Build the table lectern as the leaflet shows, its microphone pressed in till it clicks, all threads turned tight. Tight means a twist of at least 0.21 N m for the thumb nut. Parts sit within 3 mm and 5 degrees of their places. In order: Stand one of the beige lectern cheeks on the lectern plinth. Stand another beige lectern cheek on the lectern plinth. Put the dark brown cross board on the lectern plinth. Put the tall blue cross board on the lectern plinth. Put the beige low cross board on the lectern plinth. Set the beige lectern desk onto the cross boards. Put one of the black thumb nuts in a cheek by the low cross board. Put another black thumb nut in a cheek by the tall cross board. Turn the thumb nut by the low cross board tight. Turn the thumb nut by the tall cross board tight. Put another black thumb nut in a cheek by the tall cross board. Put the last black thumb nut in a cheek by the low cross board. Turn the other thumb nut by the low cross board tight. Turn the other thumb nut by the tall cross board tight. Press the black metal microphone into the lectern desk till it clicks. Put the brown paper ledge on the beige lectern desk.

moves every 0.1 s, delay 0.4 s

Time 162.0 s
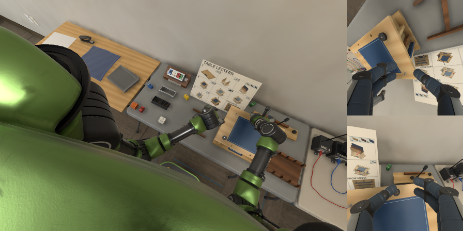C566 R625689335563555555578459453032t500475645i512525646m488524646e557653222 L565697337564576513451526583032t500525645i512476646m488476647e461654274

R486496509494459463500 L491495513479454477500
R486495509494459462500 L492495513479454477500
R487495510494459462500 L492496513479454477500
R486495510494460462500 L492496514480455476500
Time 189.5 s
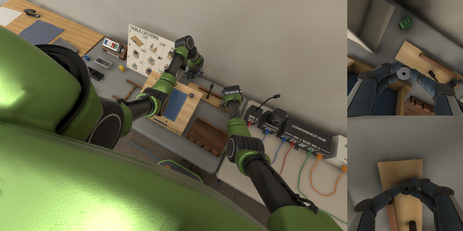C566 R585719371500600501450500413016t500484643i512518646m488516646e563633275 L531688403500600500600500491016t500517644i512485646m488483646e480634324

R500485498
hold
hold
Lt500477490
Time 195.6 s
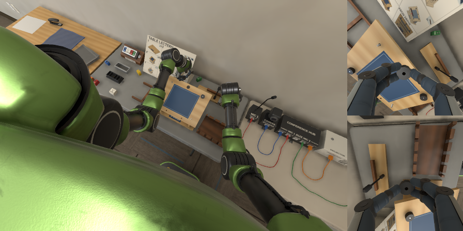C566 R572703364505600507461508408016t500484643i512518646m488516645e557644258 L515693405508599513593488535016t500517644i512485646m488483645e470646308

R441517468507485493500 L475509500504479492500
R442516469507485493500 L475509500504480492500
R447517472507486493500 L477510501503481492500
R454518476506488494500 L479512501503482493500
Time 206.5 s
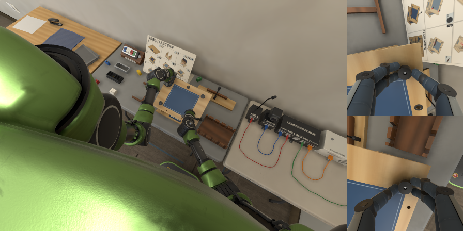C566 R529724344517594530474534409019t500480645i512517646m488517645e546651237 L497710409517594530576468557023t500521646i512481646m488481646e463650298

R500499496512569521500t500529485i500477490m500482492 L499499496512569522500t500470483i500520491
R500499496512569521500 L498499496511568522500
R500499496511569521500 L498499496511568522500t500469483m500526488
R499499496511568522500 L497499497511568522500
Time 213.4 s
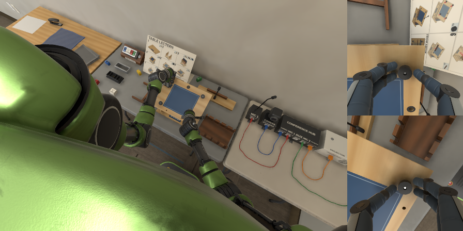C566 R529725344518594530502530405027t500477645i512521646m488521646e549652234 L497710409517594530555465576027t500523645i512479647m488478646e463651294

R501500498506536512500t500511496i500491497m500492497 L500500498507536512500t500487494i500509496m500508496
R501500498509550516500t500524488i500482492m500482492 L501500497509550516500m500507497
R501499498512561519500t500531483i500477489m500478489 L501499497511561519500t500484493i500509496m500509496
R501499498513567520500t500529485i500479490m500481491 L500499497512567521500t500477489i500514494m500515494
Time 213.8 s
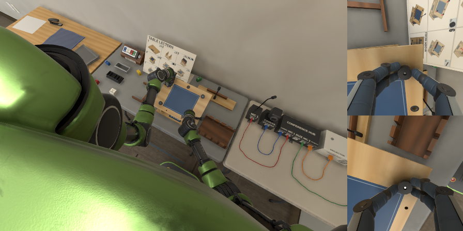C566 R529725345518594530487532406021t500479645i512518647m488517647e548652235 L497710409517594530567467567020t500520646i512484646m488482647e463650296

R501499497513568521500t500530484i500476489m500479490 L500499496512569521500t500472485i500519491m500520491
R500499497513568521500t500530484i500475489m500478490 L499499496512569522500t500470484i500521491m500522491
R500499496512568521500i500475488 L499499496511569522500t500469483i500522490m500523490
R500499496512569521500 L498499496511569523500t500469483m500524489
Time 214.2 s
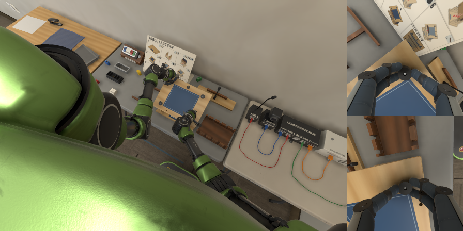C566 R529725344517594530427532440016t500482644i512516646m488514645e542649243 L497710409516594531598481507017t500519644i512486645m488483645e462647305

R500499496511569521500 L498499496511569523500
R500499496511569522500 L497499496511569523500
R499499496512568522500 L497499497511569523500
R499499496512568522500 L497498497512568523500
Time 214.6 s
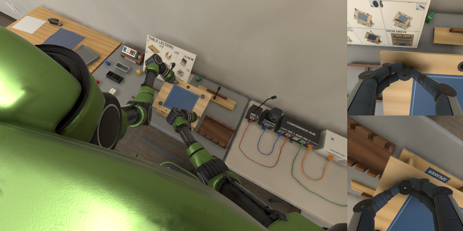C566 R529725344517594531402511518016t500482644i512516646m488514645e536642257 L497710409517593531572510432016t500518644i512486645m488483645e464641318

R498499496512568522500 L496498498512568523500
R498499497512569523500 L496498498512568523500
R498499497512569523500 L496498499512568524500t500470484
R498499498513568523500t500528485i500475489m500479490 L497498499513568524500
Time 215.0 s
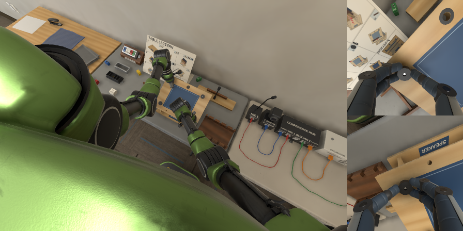C566 R529725344518593531448482583016t500482644i512516646m488514645e537638265 L497710408518593531495532405016t500518644i512486645m488483645e470636324

R498499498513568523500 L497498500514569524500
R498499499514568523500 L497498500514569523500
R498499499514569523500 L498497500514568523500t500471485m500523490
R498499499514569523500 L498497501514568523500
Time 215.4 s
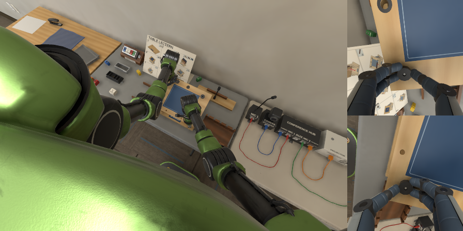C566 R529725344519594530530465589016t500482643i512517646m488514645e543641262 L497711408518594530422532447016t500517644i512486645m488483645e474639319

R498498500514569524500 L499497501514568523500
R499498500514568523500 L499497500514568523500t500473486i500521490
R499498500514565522500 L500497500513565521500
R499498500513559520500 L500497500512558519500m500523490
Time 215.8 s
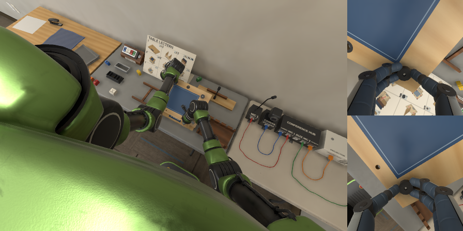C566 R529725344519594529591472530016t500482643i512517646m488514645e548647250 L496711409518594529404510527016t500517644i512486645m488483645e472646307

R500498499512553517500 L501498499511552517500i500520491
R500498499510540513500 L500498499509540513500
R500498499507523508500 L500497499506524507500
hold
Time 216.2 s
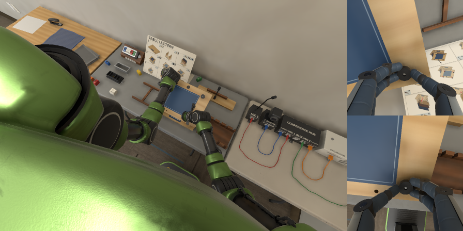C566 R529725344519594528588496453016t500482643i512517646m488514645e551651238 L497711409517594528453483586016t500517644i512486645m488483645e467650296

hold
R500498499502501501500 L501498498501500500500
hold
hold
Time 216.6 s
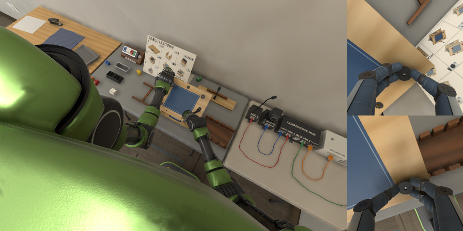C566 R529725344518594529566510426016t500482643i512517646m488514645e551652234 L497710409517594529488472595016t500517644i512486645m488483645e465651293

hold
R500499498500500500500
hold
hold
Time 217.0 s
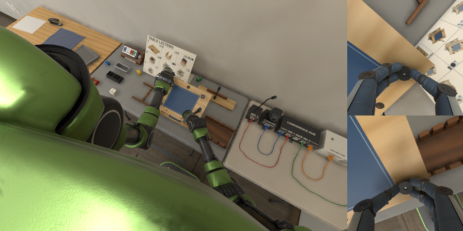C566 R529725344517594529565511425016t500482643i512517646m488514645e551652233 L497711409517594530488472595016t500517644i512486645m488483645e465651293

Rt500527487i500474488 Lt500474487i500521490
R500499498501499500500t500517493i500484494m500487495 Lt500483493i500513495m500514495
R500498499501498500500t500503499i500497499m500498499 L501498498500498499500t500497499i500502499m500503499
R500498499501495499500t500499500i500501500m500501500 L501498498500496499500t500501500i500499500m500499500
R500498499501492498500t500498500i500502500m500502500 L500498498499492498500t500502500i500498500m500498500
R500498499499486495500t500497500i500503500m500503500 L500498499498486496500t500503500i500497500m500497500
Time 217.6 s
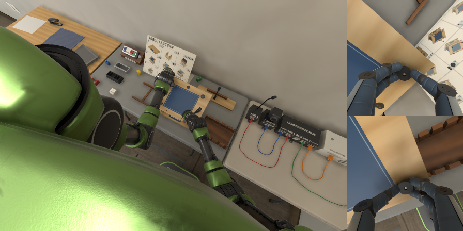C566 R529725344518594528565510425016t500482643i512517646m488514645e551652234 L497711409517594530488472595016t500518644i512486645m488483645e465651293

R501499499497477492500m500503500 L500499499496477493500i500497500m500497500
R501499500494465489500i500502500 L500499499493465489500
R501499499491451485500i500503500m500505500 L500500498491451484500i500496500m500498500
R500498500489440482500t500499501i500503500m500505501 L500499499489440481500t500502501i500495501
